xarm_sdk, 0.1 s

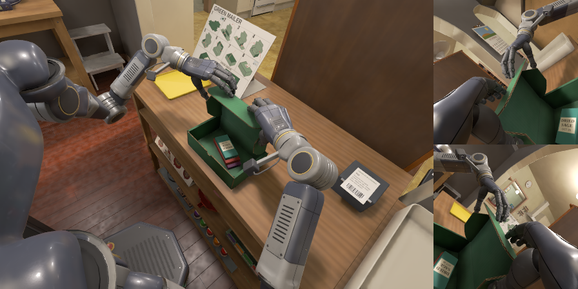R 535 -13 1075, 28 53 -80, 12 81 58, 86, tips 15 -4 124, 21 98 125, 4 97 125, -12 97 122, -27 98 106. L 505 149 1075, 45 -40 -80, -37 72 -58, 86, tips 15 4 124, 21 -98 125, 4 -97 125, -13 -98 121, -27 -94 107. Base. Camera 204 -292 1485, 37 51 -77, 86 -51 7
right.set_servo_cartesian([534.6, -12.6, 1074.7, 144.1, 9.4, 164.6])
right.set_gripper_position(763)
right.move_thumb(14.7, -3.6, 124.4)
right.move_index(20.9, 98.0, 125.3)
right.move_middle(4.2, 97.1, 125.2)
right.move_ring(-12.4, 97.3, 121.8)
right.move_little(-27.4, 97.6, 105.8)
left.set_servo_cartesian([505.1, 149.2, 1075.1, -144.0, 10.1, -145.4])
left.set_gripper_position(760)
left.move_thumb(14.8, 3.5, 124.2)
left.move_index(20.8, -97.9, 125.1)
left.move_middle(3.6, -96.7, 125.3)
left.move_ring(-13.0, -97.6, 121.4)
left.move_little(-26.8, -94.4, 107.2)
base.move(0.0, 0.0, 0.0)

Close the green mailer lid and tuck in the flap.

right.set_servo_cartesian([517.1, -16.0, 1065.1, 144.3, 9.3, 164.8])
right.set_gripper_position(749)
right.move_thumb(15.2, -3.0, 124.5)
right.move_index(21.2, 96.6, 126.1)
right.move_middle(4.2, 96.9, 125.2)
right.move_ring(-12.4, 97.1, 121.8)
right.move_little(-27.3, 97.6, 105.9)
left.set_servo_cartesian([487.6, 146.0, 1065.5, -144.2, 10.0, -145.5])
left.set_gripper_position(752)
left.move_thumb(15.2, 3.0, 124.3)
left.move_index(20.8, -96.0, 125.2)
left.move_middle(3.6, -96.9, 125.3)
left.move_ring(-12.9, -97.8, 121.4)
left.move_little(-27.3, -98.0, 106.0)
base.move(-0.1, 0.1, 0.0)
